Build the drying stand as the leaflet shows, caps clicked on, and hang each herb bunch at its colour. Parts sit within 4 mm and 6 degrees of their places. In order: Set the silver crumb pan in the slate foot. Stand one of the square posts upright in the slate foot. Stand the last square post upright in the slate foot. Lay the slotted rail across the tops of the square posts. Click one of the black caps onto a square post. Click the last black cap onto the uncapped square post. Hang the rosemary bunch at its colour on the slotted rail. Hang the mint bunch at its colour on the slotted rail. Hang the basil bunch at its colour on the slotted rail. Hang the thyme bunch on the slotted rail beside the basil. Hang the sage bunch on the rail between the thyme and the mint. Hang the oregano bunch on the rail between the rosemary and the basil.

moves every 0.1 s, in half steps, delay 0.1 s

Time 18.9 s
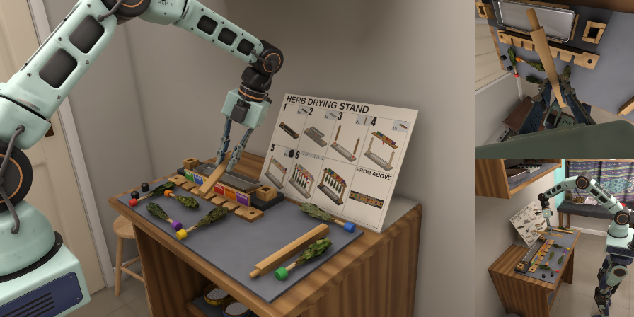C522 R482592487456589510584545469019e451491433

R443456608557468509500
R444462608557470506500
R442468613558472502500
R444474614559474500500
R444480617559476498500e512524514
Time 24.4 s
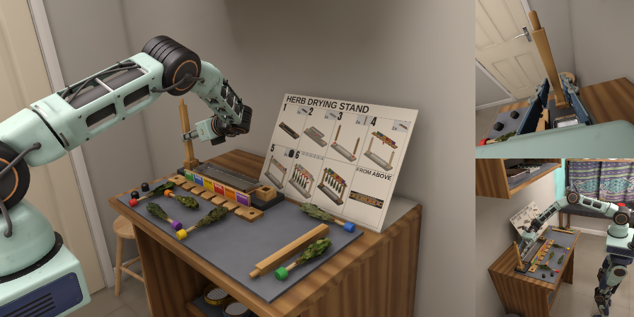C522 R452597558439535571576501565030e467523440

R545478433480510501500
R552476414475516501500e491412454
R554476400469520501500
R555480390466524501500
R551484386466524501500
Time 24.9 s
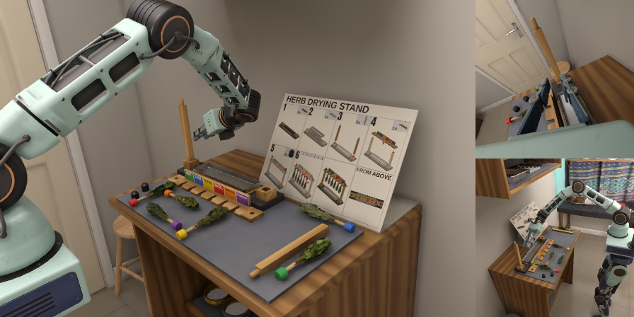C522 R465591538448548571584513553027e467503428

R549488382465526503500
R546490379465530500500
R543494379467530500500
R542496381469530501500
R542500378467532500500
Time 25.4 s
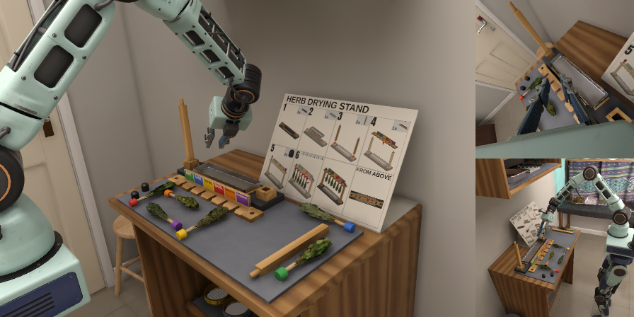C522 R477588506466568565594525523027e456482413

R540502379469534498500e445454471
R540506379473536497500e448462474
R539510378473536497500
R540512379474536495500
R543516379477536495500
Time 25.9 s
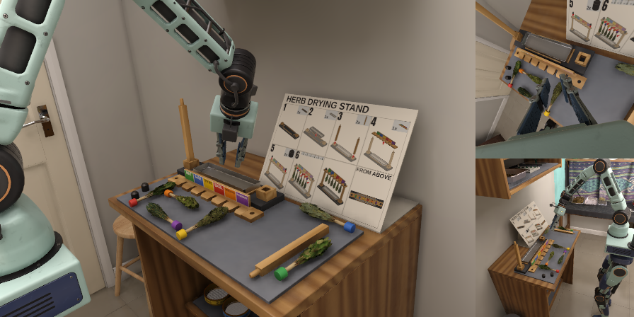C522 R489588473486584553596525485027e442470404

R543524379479538494500
R542532384479540494500
R542542392480538492500
R544550402483538489500
R541558418484536491500
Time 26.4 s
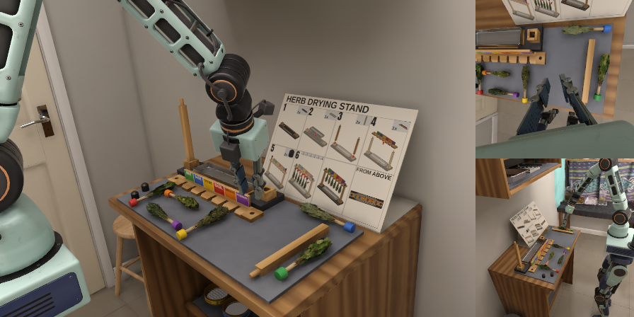C522 R500596441508592537585513448027e438466398

R537562436487532491500
R529558456490526491500
R520546475493520493500
R514532488494514495500
R508520497497508497500
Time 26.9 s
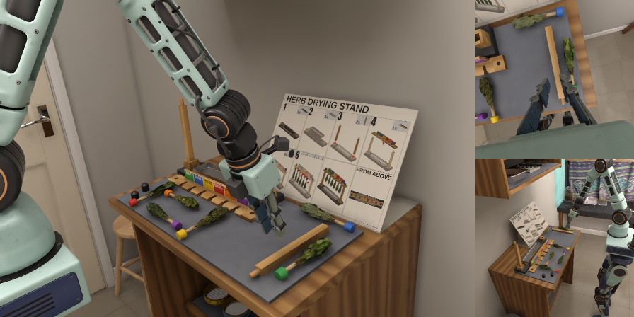C522 R509610426524594523568501427027e446470399

R503510500
hold
hold
hold
hold
R503508503
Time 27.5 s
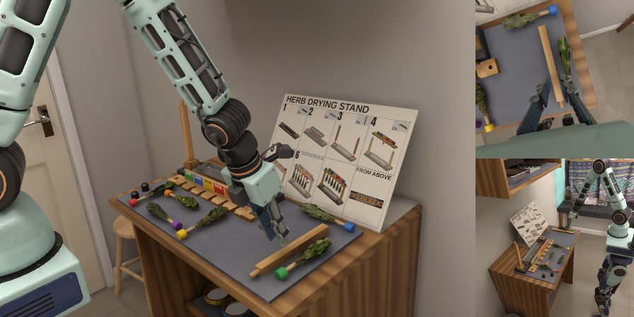C522 R510613425526594521565499424027e448472400

R504518504
R509530508
R510536509
R510538509
R509534508
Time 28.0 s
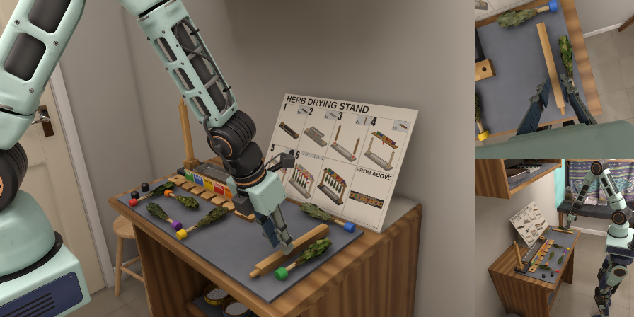C522 R512620427525594521565499424027e454475399

R509524505
R504514504
hold
hold
hold
R500500500500502500483
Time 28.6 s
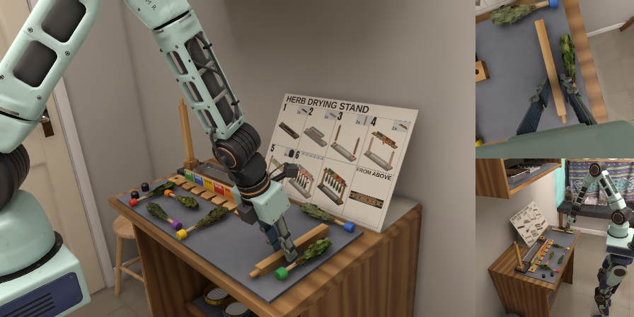C522 R513625429526594521565499424027e460480397

hold
hold
hold
hold
hold
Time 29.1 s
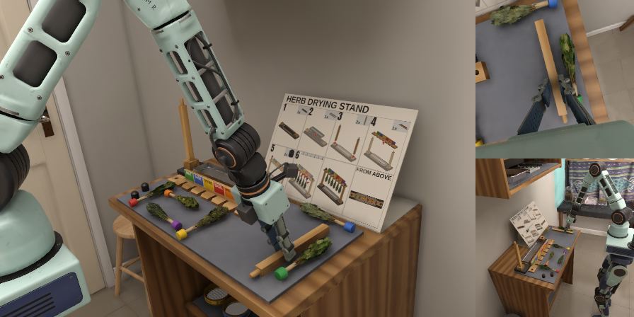C522 R513625429526594521565499424019e460480397

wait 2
R500494500
R500484500
R500470503504502504500e469484528
R499458507509508508500e460480537
R498444517515516516500e458480537
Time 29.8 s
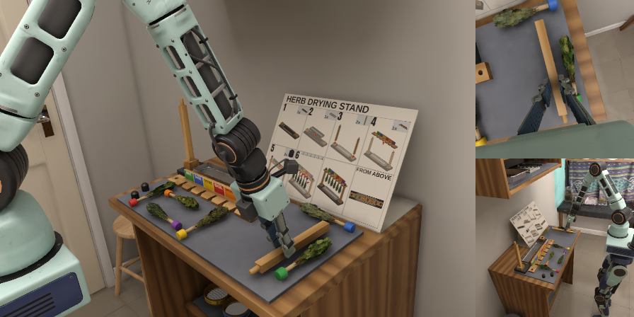C522 R513620429524594523563502423019e454476402

R497434527518524525500e463484526
R496434534523530534500e477492517
R496434545526534543500e495500509
R495436555526538548500
R495440561525538550500
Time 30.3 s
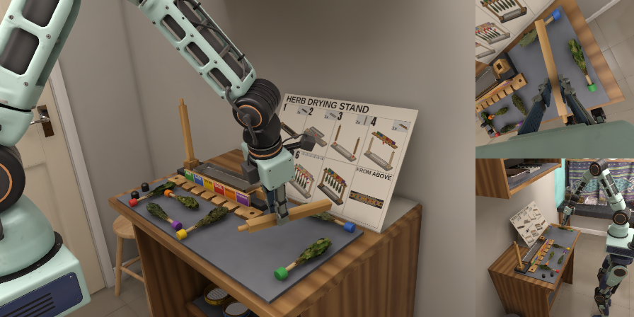C522 R512604437506593536540530414019e449474406

R494444568523538554500
R496448572521536557500
R496452575517534559500
R495454577512532560500
R496458578510530560500
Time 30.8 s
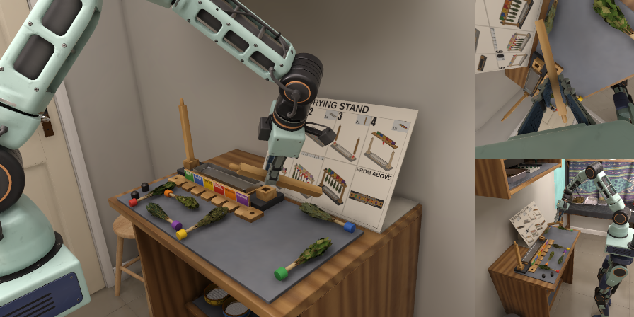C522 R511589455477581554487552416019e457481409

R496462581507530563500
R498470579504526564500
R499476581501522564500
R502486578498520564500
R503498571498516558500
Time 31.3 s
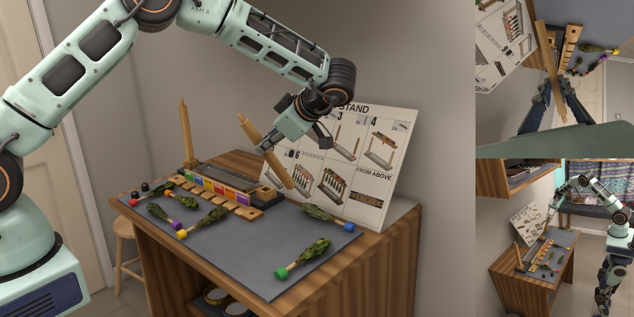C522 R510580477450557565441532426019e470497414

R504506555498512550500
R506512541497510538500
R505512524500508524500
R502508513499504513500
hold
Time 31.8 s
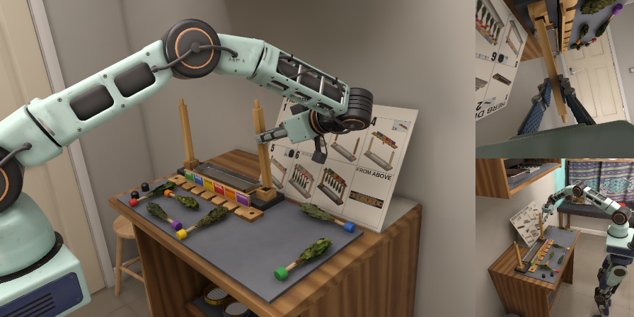C522 R512581490438536569426502432019e480517417

R500502503499500501500
hold
R500502500
hold
hold
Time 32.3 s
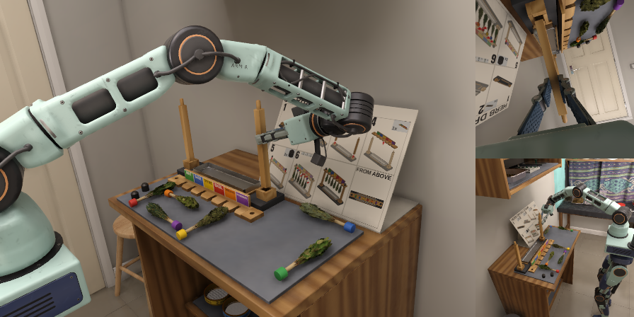C522 R512582491437535569426500433019e481519417

hold
R500502500
R500506500500502503500
R499508499
R499510499
R500510500
R500512500
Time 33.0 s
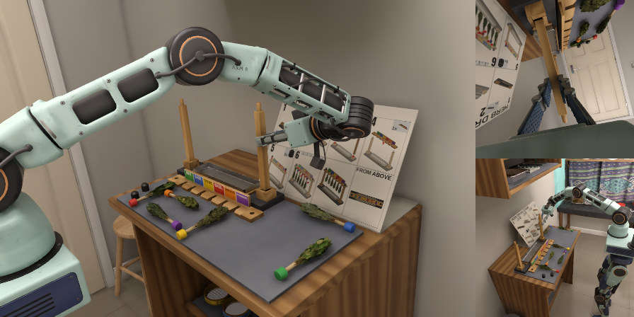C522 R511584491437534570425499434019e481519417

R500512500
R499516501
R499522501
R500502503
hold
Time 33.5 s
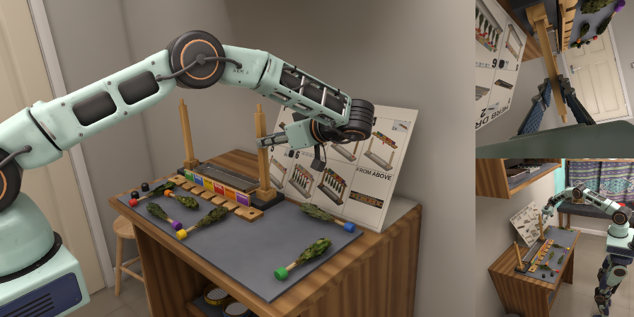C522 R512586491437534570425499434019e482521417

R497486500
hold
hold
hold
R497496500
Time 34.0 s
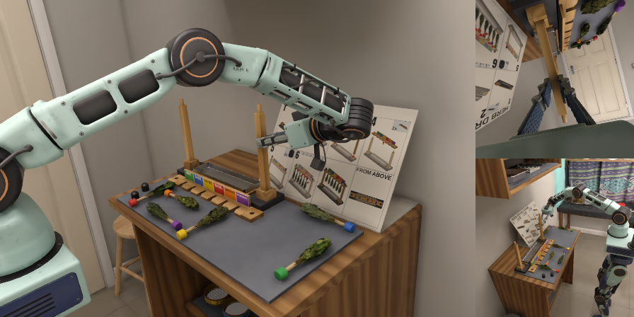C522 R512584491437534570425499434019e481520417

R499492501
R497492500
hold
R501500499
R501500499
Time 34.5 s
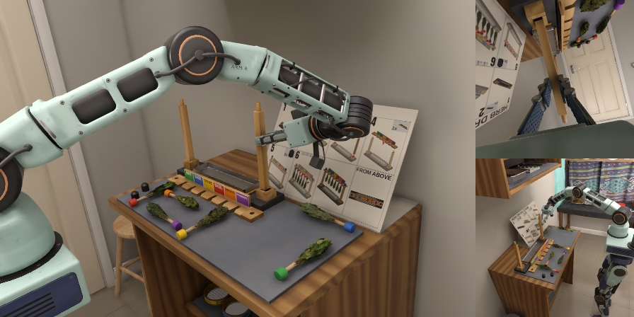C522 R511583491437534570425499434019e481519417

hold
hold
hold
R501502499501498499500
R501506499
R501510499
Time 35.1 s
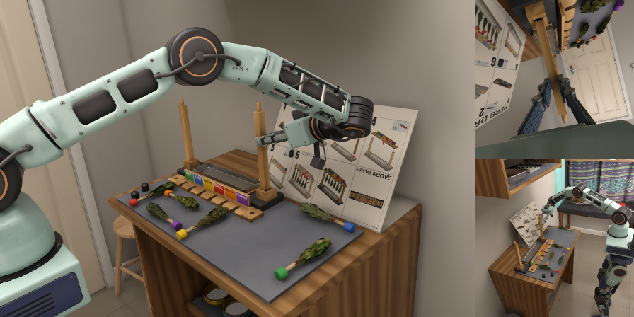C522 R511584491437534570426500433019e481519417

R500510500
R500510500
R500510500
R500510500
R500512500
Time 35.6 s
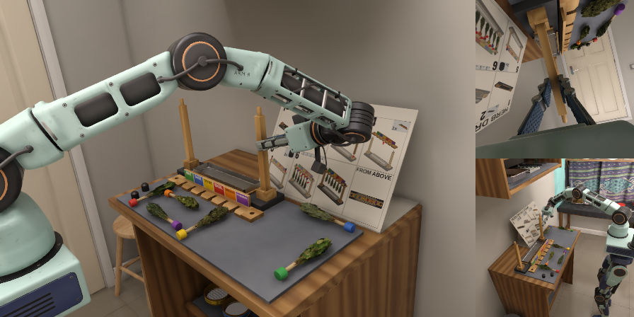C522 R512586491437534570426500433019e482521417

R500512500
R500510500
R500510500
R500510500
R500510500
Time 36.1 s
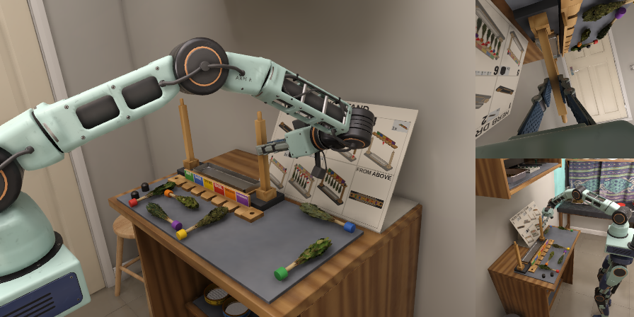C522 R511590491437534570426500433019e483523417

R500510500
hold
hold
R500502500
R500500500500498500511
hold
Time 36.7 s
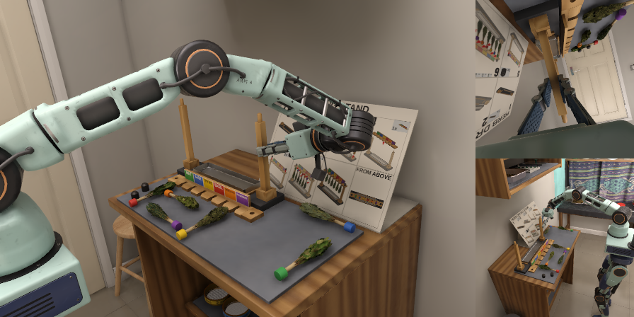C522 R512590491437534570426500433019e483524417

hold
R499498499
R501498499
R504496496
R509496490501500499500
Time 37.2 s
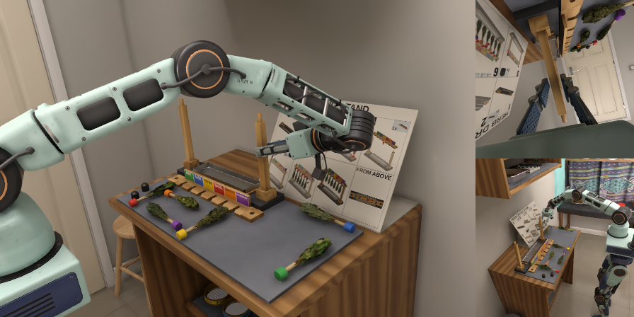C522 R512590490436534569426500432030e483524417

R515490478504498496500
R520484467508496488483
R515476457513492480500
R505472450520486472500
R485472448528480463500
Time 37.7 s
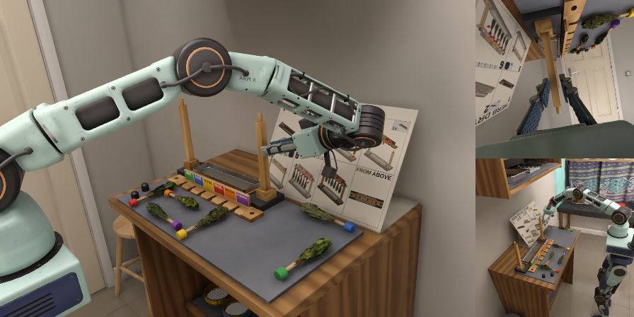C522 R515587484437535569429510430021e484522413

R466476455532476456500
R442480468535474453500e463420496
R426486483536472452500
R416492499536470452500
R416498512535468450500
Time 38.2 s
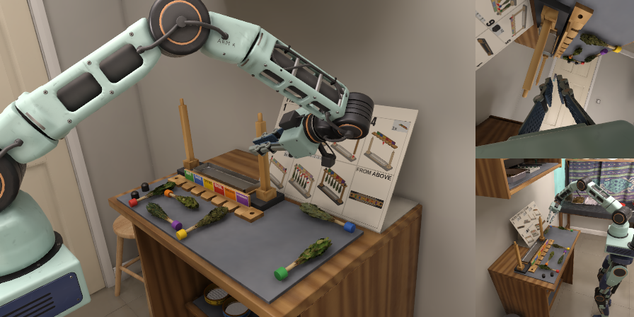C522 R504581473438539568458556429013e477504410

R419504523535468450500
R423506527536468452500
R429508535536468455500
R434512542535466453500
R438514546536466452500
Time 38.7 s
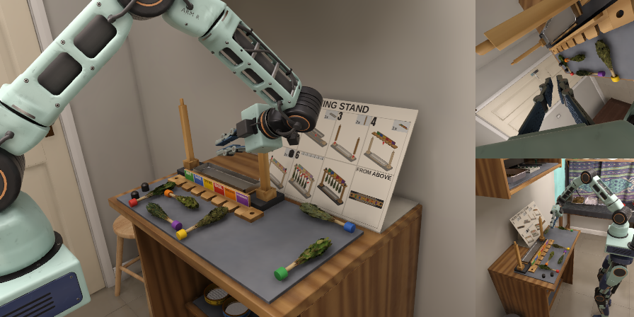C522 R481582480438545564514587453013e465489411

R444516549536466455500
R454518553536468455500
R458522557536466455500e488502525
R463524558536466455500e491508527
R470528559538468456500e498514526
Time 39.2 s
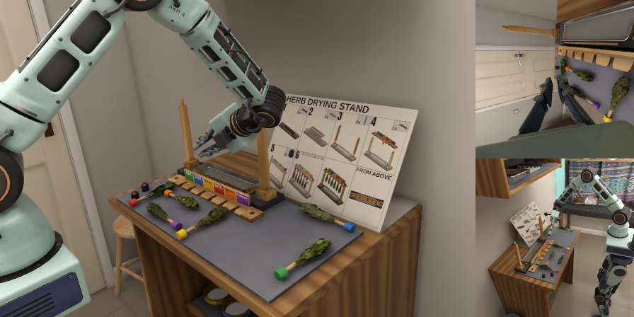C522 R468586493438550561556582490013e462488415

R478530559538468456500
R485532560539468455500
R492536558538468453500
R499540554536468455500
R505540548535470459500
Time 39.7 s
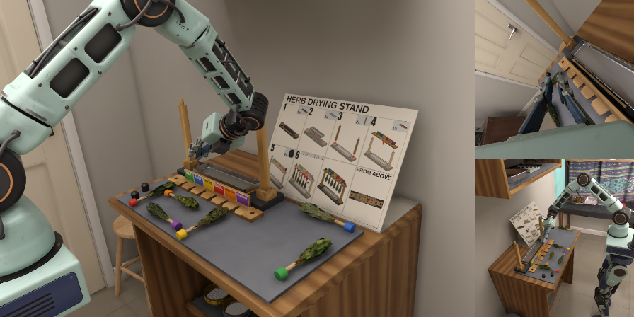C522 R462595509441553561580547537013e463494422

R510538542534472460500
R513532531528478466500
R511526524523484475500
R511518515516490482500
R506512508508494488500
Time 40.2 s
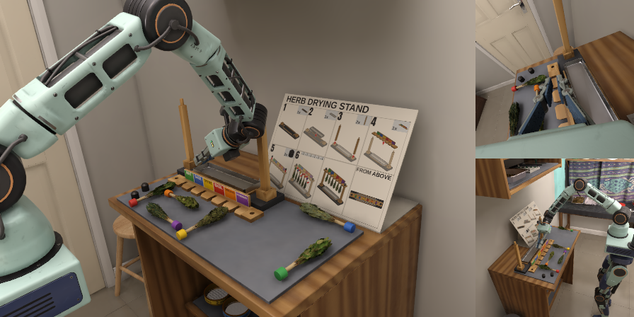C522 R464605520443554562576506564013e468503426

R503504503
R501500501501500499500
hold
hold
R500508500
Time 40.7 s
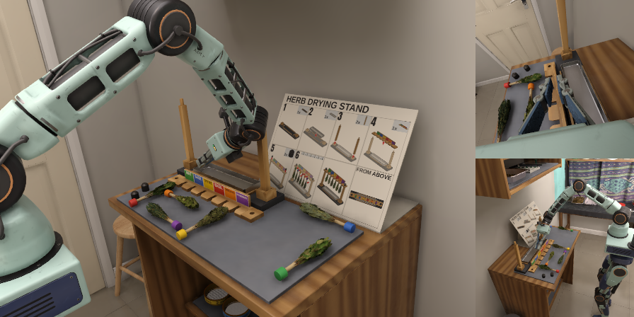C522 R465606521445555563575499567013e469505426

R500520500
R500532500
R501542501
R501542501
R500536500
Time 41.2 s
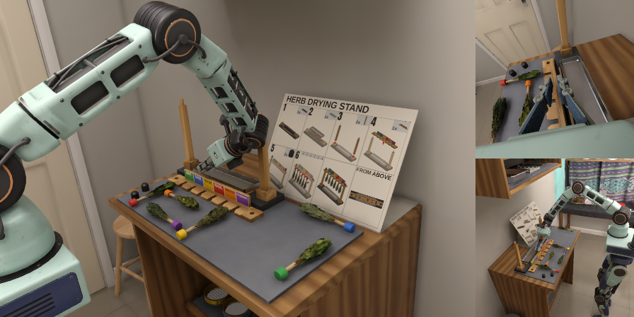C522 R465612521444555563575499567013e471509427

R500526500e503516508
R500516500e499508507
R500508500
hold
hold
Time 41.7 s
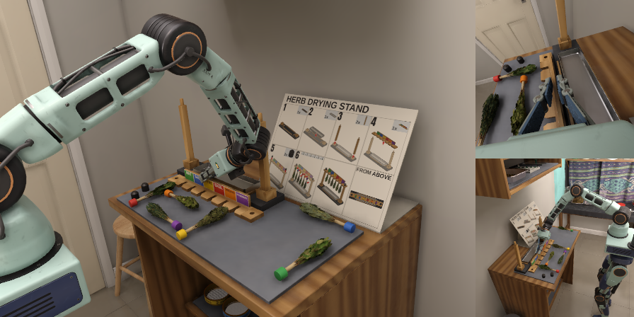C522 R465619521445555563575499567013e472514429

R499500499500500500487
hold
R500500500
hold
hold
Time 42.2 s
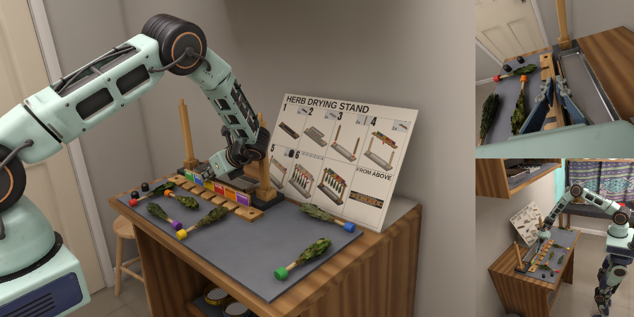C522 R465619521445555563575500566007e472514429

hold
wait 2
R500492500
R500484500
R499464501499502501500
R496446502497502503500
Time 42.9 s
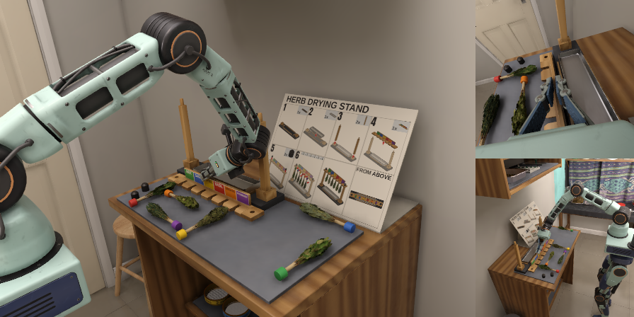C522 R465617521445555563575500566007e471511428

R496420504497502506500
R495402506496502507500
R496386510496502507500
R498376514498502509500e461440489
R505372518499502507500e460448490
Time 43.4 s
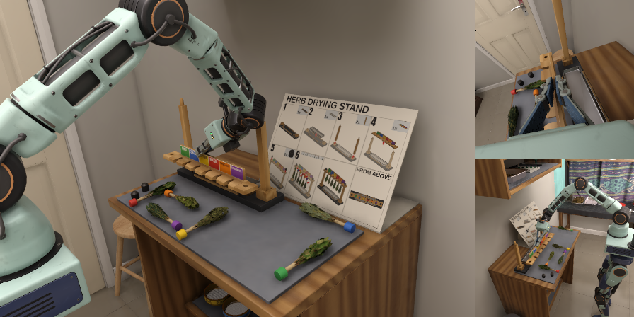C522 R464595522444554563576505564007e465499425

R512378519499502504500
R516386521
R518396522
R519414526503498497500
R524428527504498496500
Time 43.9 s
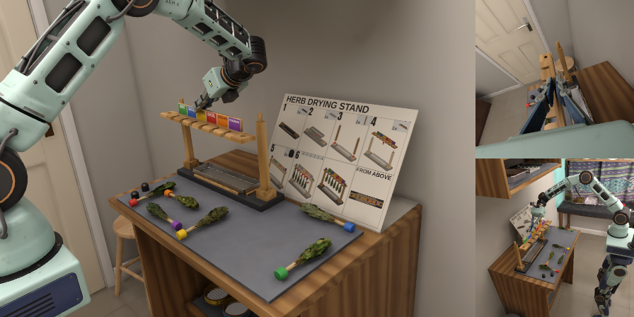C522 R467563528443553563577508563007e457488422

R525450529504498496500
R527466530504498493500
R524480530504498493500
R521490525503498494500
R516498518503500497500
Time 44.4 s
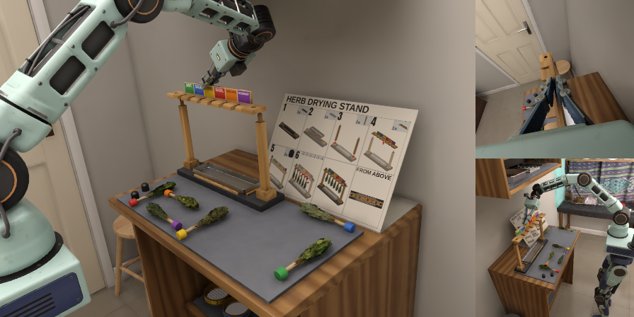C522 R474551536444555563576502565007e458492426

R510500509
R504500504501500499500
R501500501
hold
hold
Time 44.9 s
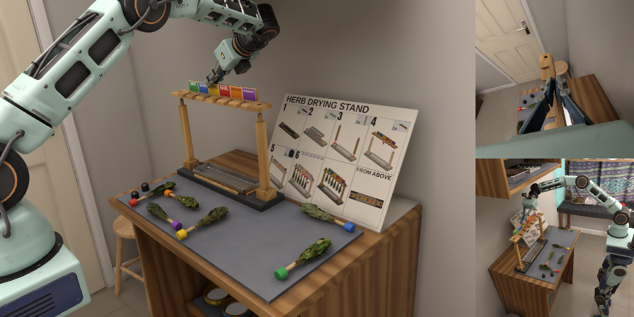C522 R476551539445555563575500566007e459495428

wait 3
R500502500
R500506500
R499510499
R499510499
R499510499
R500510500
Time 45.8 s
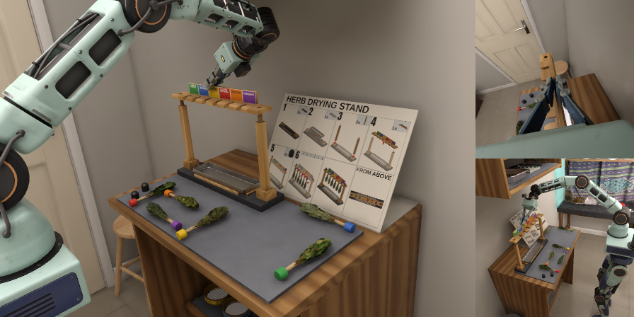C522 R476553539445555563575500566007e459495428

R500510500
R501510499
R500510500
R500510500
R499510499
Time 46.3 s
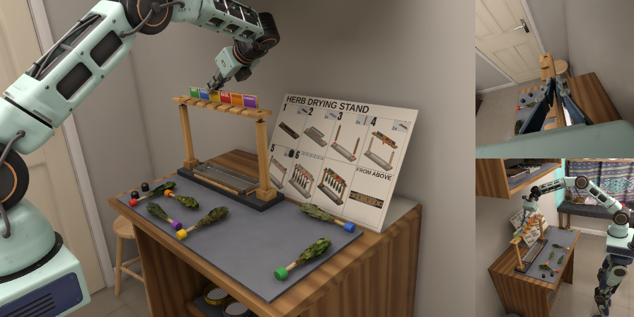C522 R476556539445555563575500566007e460496429

R499510499
R500510500
R500512500
R500512500
R501506499
